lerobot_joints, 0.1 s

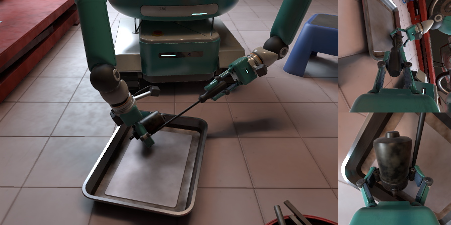R joints 14 94 48 0 46 57, 549 -143 31, -13 37 -92, 94 34 0, 85. L joints 23 79 92 84 47 63, 511 66 148, 31 -85 -42, -33 -51 79, 22. Torso joints 18. Camera 1184 -122 566, -81 7 -58, 9 100 0
{"right_j1.pos": 14.1, "right_j2.pos": 94.1, "right_j3.pos": 47.9, "right_j4.pos": -0.1, "right_j5.pos": 45.7, "right_j6.pos": 57.4, "right_grip.pos": 89, "left_j1.pos": 23.1, "left_j2.pos": 79.2, "left_j3.pos": 92.4, "left_j4.pos": 84.2, "left_j5.pos": 46.7, "left_j6.pos": 63.1, "left_grip.pos": 23, "t1.pos": 17.8}

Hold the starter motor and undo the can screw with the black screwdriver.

{"right_j1.pos": 14.1, "right_j2.pos": 93.9, "right_j3.pos": 48.1, "right_j4.pos": 0.1, "right_j5.pos": 45.8, "right_j6.pos": 57.2, "right_grip.pos": 79, "left_j1.pos": 23.4, "left_j2.pos": 79.3, "left_j3.pos": 92.7, "left_j4.pos": 84.8, "left_j5.pos": 47.1, "left_j6.pos": 34.1, "left_grip.pos": 0, "t1.pos": 18.0}
